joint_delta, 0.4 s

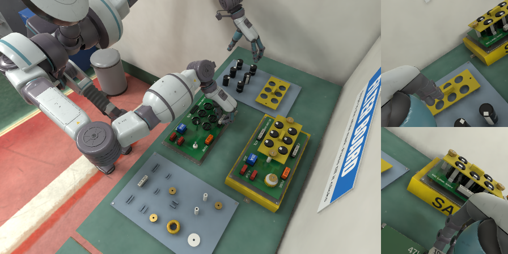R joints 124 12 -84 94 51 -89 80, 798 169 869, 0 0 -100, 100 0 0, 5, tips 21 44 153, 35 69 154, 7 70 155. L joints 19 110 19 108 90 -50 31, 722 487 973, 0 -1 -100, -100 0 0, 119, tips 21 14 152, 30 -130 154, 6 -130 154. Torso joints 268. Base. Camera 1031 -477 1721, -31 50 -81, 84 54 2

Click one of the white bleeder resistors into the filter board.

R496499497501492497509495t505535484i495483492m500482490 L500500500500500500500500 B500500500
